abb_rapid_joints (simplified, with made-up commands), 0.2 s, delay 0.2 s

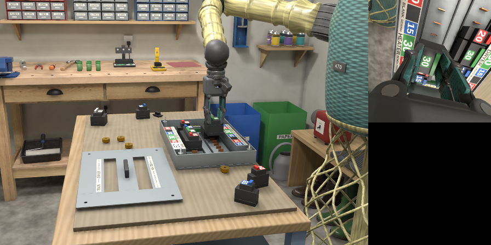R joints 107 59 57 134 -96 -71 -10, 522 -227 114, 0 0 -100, 99 -12 -1, 33. Torso joints 752. Base. Camera 1054 1020 528, -30 -90 -31, -95 31 2
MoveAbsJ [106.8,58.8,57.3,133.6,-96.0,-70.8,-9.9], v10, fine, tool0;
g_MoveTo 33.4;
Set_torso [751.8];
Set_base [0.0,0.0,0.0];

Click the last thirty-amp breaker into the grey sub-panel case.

MoveAbsJ [105.6,58.4,56.4,133.2,-97.8,-69.5,-9.5], v30, fine, tool0;
g_MoveTo 23.7;
Set_torso [750.6];
Set_base [-0.1,0.0,0.0];
